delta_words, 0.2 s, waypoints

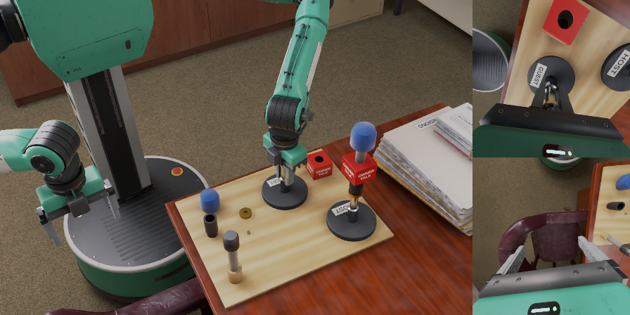R -341 788 635, 0 100 0, 86 0 50, 110. L 63 968 912, 0 100 0, 60 0 -80, 24. Camera 1036, -4 70 71, 100 6 0

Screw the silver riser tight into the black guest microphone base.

R right 0 L left 1 near 2 cw 27 close 12
